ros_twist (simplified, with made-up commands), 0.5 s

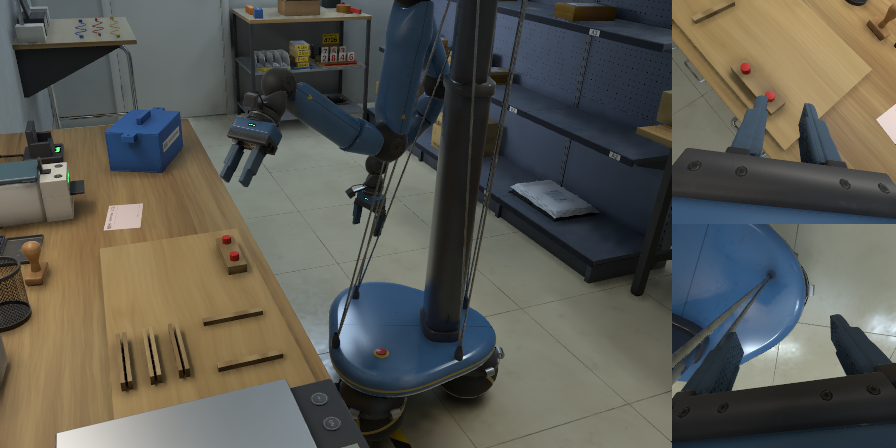R 120 -208 527, 10 3 -99, 64 -77 4, 94. L 444 495 992, 35 64 -68, 88 -48 1, 36. Base. Camera 264 1638 1465, -2 -89 -45, -100 1 2

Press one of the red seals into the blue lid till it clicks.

right_twist: {linear: {x: 0.000, y: 0.000, z: 0.000}, angular: {x: 0.00, y: 0.00, z: 0.00}}
right_gripper: {position: 0.094}
left_twist: {linear: {x: -0.003, y: 0.061, z: -0.108}, angular: {x: 0.00, y: 0.01, z: 0.07}}
left_gripper: {position: 0.036}
cmd_vel: {linear: {x: 0.000, y: 0.000}, angular: {z: 0.000}}
